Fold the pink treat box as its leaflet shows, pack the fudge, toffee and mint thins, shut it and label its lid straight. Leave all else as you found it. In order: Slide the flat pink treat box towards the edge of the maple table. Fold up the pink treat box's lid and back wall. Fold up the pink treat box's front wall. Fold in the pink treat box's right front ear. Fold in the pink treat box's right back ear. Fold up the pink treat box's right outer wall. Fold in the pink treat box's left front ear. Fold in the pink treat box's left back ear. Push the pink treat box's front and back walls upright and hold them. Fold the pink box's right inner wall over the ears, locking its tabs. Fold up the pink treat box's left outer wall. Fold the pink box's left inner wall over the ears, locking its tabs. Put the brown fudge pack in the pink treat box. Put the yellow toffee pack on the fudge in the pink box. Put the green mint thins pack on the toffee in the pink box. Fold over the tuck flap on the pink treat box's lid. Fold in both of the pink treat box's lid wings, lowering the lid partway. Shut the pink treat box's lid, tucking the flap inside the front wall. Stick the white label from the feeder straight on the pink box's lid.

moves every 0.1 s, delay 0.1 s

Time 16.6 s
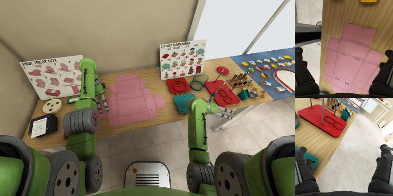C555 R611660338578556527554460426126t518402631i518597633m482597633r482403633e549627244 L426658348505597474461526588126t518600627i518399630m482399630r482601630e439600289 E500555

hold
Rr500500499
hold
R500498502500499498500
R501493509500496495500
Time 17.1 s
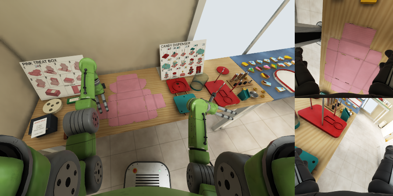C555 R611660338578556527554460426126t518399627i518602629m482602629r482398629e549627245 L426658348505597474461526588126t518600627i518399630m482399630r482601630e439600289 E500555

R502486518500492491500
R501480527500488488500
R499473535501484484500
R494466542501481480500
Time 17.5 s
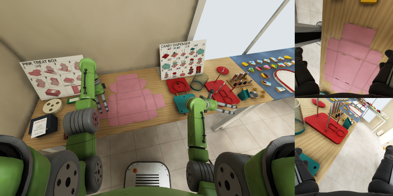C555 R611655345581547535556454432126t518399627i518602629m482602629r482399630e549628247 L426658348505597474461526588126t518600627i518399630m482399630r482601630e439600289 E500555

R487462548500478477500
R479457554500475474500
R469454557500473471500
R456455558500472469500
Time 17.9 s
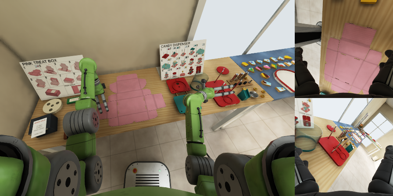C555 R607638366578521559556435449126t518399627i518602629m482602629r482399630e549629252 L426658348505597474461526588126t518600627i518399630m482399630r482601630e439600289 E500555

R444456557500470467500
R433459554499468465500
R424466548499468464500
R417473541499468464500
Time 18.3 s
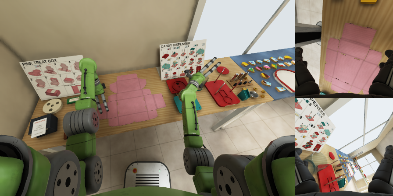C555 R584619392549491586536411471126t518399627i518602629m482602629r482399630e549629260 L426658348505597474461526588126t518600627i518399630m482399630r482601630e439600288 E500555

R414483533498469464500
R414491524498470464500
R416500516498471465500
R422507508498472468500e497498519
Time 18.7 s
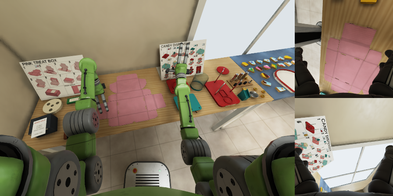C555 R547611407501480598496402481126t518399627i518602629m482602629r482399630e548629268 L426658348505597474461526588126t518600627i518399630m482399630r482601630e439600288 E500555

R430512502498474470500
R439515498498477472500
R449518495498479475500
R460517493498482479500
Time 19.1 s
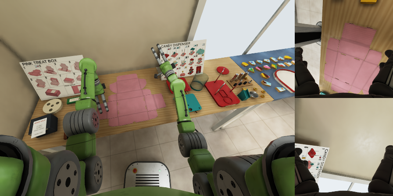C555 R516616410460492591461411476126t518399627i518602629m482602629r482399630e546628275 L426658348505597474461526588126t518600627i518399630m482399630r482601630e439600288 E500555

R470515492498486483500
R478512493499489487500
R486508495499492491500
R493504496
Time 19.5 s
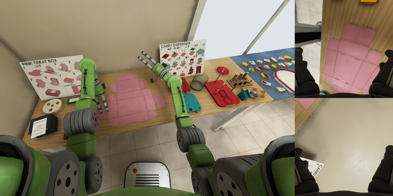C555 R501624407441508580445424467126t518399627i518602629m482602629r482399630e545626280 L426658348505597474461526588126t518600627i518399630m482399630r482601630e439600288 E500555

hold
hold
R501499499
hold
R500500499500499499500
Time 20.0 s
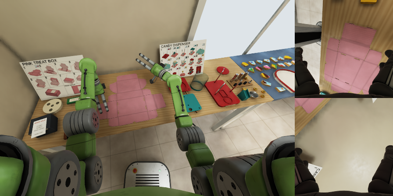C555 R499625406439510579444424466126t518399627i518602629m482602629r482399630e545625280 L426658348505597474461526588126t518600627i518399630m482399630r482601630e439600288 E500555

R497502498500498497500
R491506496500495494500
R484512492499491489500
R478519489499487483500e496497511
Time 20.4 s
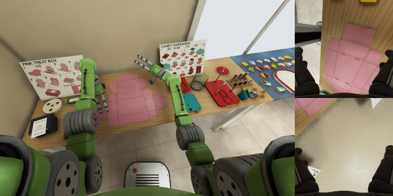C555 R496627405436514576441428463126t518399627i518602629m482602629r482399630e544625281 L426658348505597474461526588126t518600627i518399630m482399630r482601630e439600288 E500555

R475526485499483478500e495496514
R475532481498480474500e493494516 Le500500502
R480536476497477470500
R487539473496475467500
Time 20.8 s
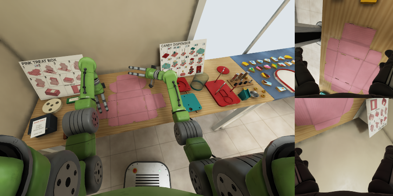C555 R485641397428543554431453445126t518399627i518602629m482602629r482399630e542621287 L426657348505597474461526588126t518600627i518399630m482399630r482601630e439599288 E500555

R496538471495473465500
R507536470495473464500
R517531471494473464500
R525524474493474465500
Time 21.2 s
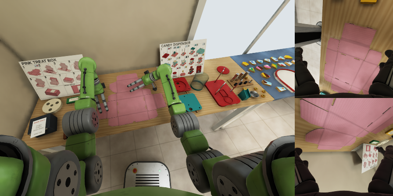C555 R486656386441576528438480424126t518399627i518602629m482602629r482399630e539616292 L426657348505597474461526588126t518600627i518399630m482399630r482601630e439599288 E500555

R531515477493475467500
R534508481493477470500
R534501485494481473500
R531496489494484477500
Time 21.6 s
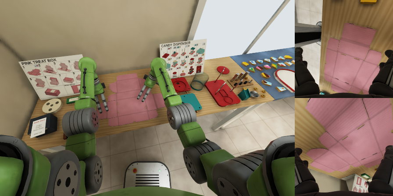C555 R500663377476597505462495408126t518399627i518602629m482602629r482399630e534608298 L426657348505597474461526588126t518600627i518399630m482399630r482601630e440599288 E500555

R525494492495488481500
R518494495497492487500
R510497496498495493500
R504498498499498497500
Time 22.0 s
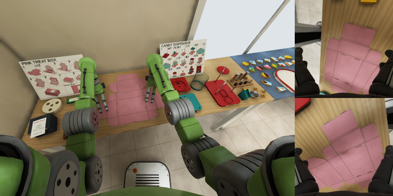C555 R510661374499600497476497403126t518399627i518602629m482602629r482399630e532603301 L426657348505597474461526588126t518600627i518399630m482399630r482601630e440599288 E500555

hold
R501499499
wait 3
R501499498
R502498497
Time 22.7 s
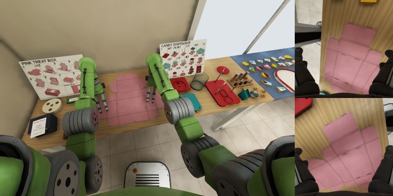C555 R510661374501600496477496403126t518399627i518602629m482602629r482399630e531603301 L426657348505597474461526588126t518600627i518399630m482399630r482601630e440599288 E500555

hold
hold
R501503499t500501500i500499500m500499500r500501500 L500502499
R500520499t500507505i500493504m500493504r500507504 L498520499
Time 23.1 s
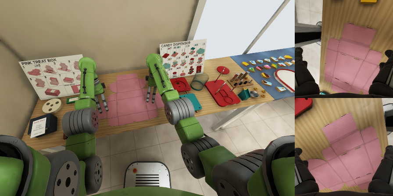C555 R510661373501600496477497403126t518399627i518602629m482602629r482399630e531603301 L426657348505597474461526588126t518600627i518399630m482399630r482601630e439599288 E500555

R500538499t500512510i500487508m500487508r500512508 L496539499
R500548499t500512510i500488507m500488507r500513508 L495550499
R501545500t500512509i500489507m500489507r500511507 L495547501501499501500
R501528499t500505503i500493505m500493505 L497529500
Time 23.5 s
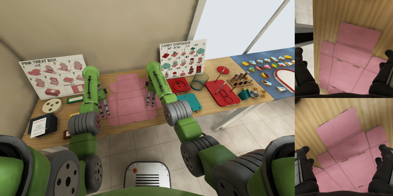C555 R510677373501600495477496403126t518411637i518590637m482590637r482412638e531608302 L424673348506596474461526588126t518600627i518399630m482399630r482601630e439608289 E500555

R501509498t500504503i500495504m500495504 L500510498
Rt500502501i500495502m500495502r500504502
R501499497t500508504i500486506m500486506r500513506
Rt500499500i500498501m500498501r500499500
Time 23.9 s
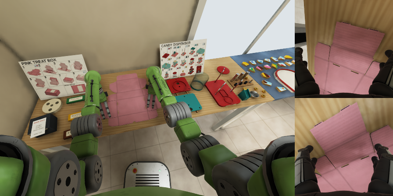C555 R510682373501600496477496403126t518419642i518580642m482580642r482421643e531611301 L424678348505597475460525588126t518600627i518399630m482399630r482601630e439613289 E500555

Rt500503501i500493503m500493503r500505502
Rt500497499i500506498m500506498r500494498
Rr500496498
R501504499i500506497m500506497 L500504499
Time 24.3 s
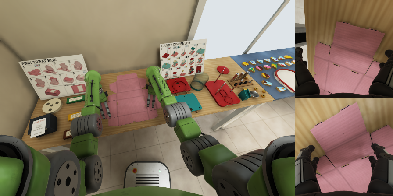C555 R510682373501600496477496403126t518418642i518579643m482579643r482420643e531611301 L424679348505597475460525588126t518600627i518399630m482399630r482601630e439613288 E500555

R501512499 L500513500
R501516499 L500517500500500499500
R501514500 L501514500
R503509492 L503508492
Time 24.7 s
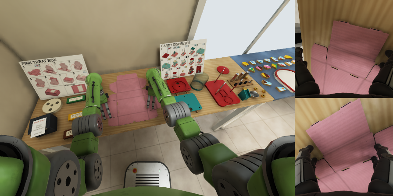C555 R510687374501600496477496403126t518417641i518583641m482583641r482417641e531612302 L423684349506596474460526588126t518600627i518399630m482399630r482601630e438615290 E500555

R507503477 L507502477
R511500465 L511500466r500501499
R511500463 L511500463
R510500466t500502500 L511500466
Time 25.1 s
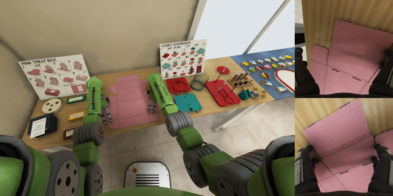C555 R513688364501600497477497403126t518416641i518583641m482583641r482416641e533618294 L426685339506597476460525588126t518600627i518399630m482399630r482602629e440618281 E500555

R509500469r500501501 L510500469499501500500r500501499
R509501470t500501500 L509500471
R510501470 L509500471
R510500469t500500501 L509500469r500502499
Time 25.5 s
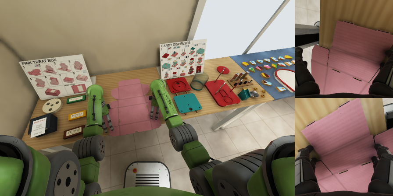C555 R516688352501600497477497403126t518417641i518583641m482583641r482416641e537624281 L430685327505597476461524589126t518600627i518399630m482399630r482602629e444620268 E500555

R510500468t500502501i500497502m500497502r500506503 L510500468
R509500471t500505503i500491504m500491504r500511505 L509500471
R506500476t500501501i500501500m500501500r500501500 L506500477r500499501
R504501484t500499500r500498499 L503500486r500498501
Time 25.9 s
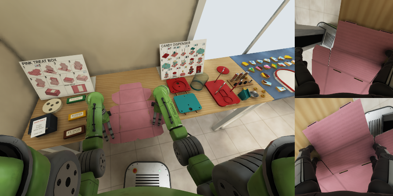C555 R520688341501600497477498403126t518419642i518578644m482579643r482421643e540627269 L433685315505597476461524589126t518600627i518399630m482399630r482605627e446621257 E500555

Rr500495498 L502500494
Rr500497498 Lr500498501
Lr500498501
hold
